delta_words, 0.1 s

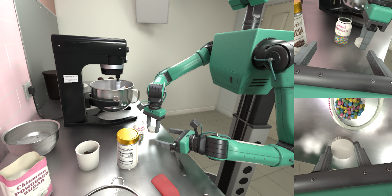R 53 412 689, 0 100 0, -74 0 67, 47. L 100 372 561, -78 21 58, 60 0 80, 110. Camera 454, 2 33 94, 100 -5 0

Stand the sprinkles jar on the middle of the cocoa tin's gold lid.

R left 1 up 48 near 1 tipaway 1 ccw 1 close 10 L left 15 down 4 away 11
